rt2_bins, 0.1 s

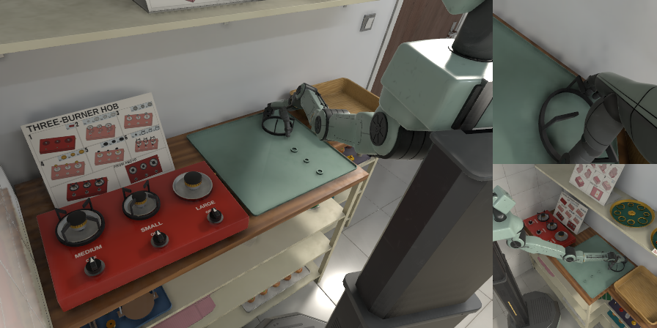R 860 -45 13, 1 1 -100, 95 32 1, 115, tips 19 -30 138, 27 141 139, 5 143 139, -16 143 135. Base. Camera -385 467 909, 72 -23 -65, -22 -97 9

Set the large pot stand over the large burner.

0 128 128 128 128 128 128 1 128 130 129 128 125 130 128 125 130 128 125 130 128 128 128
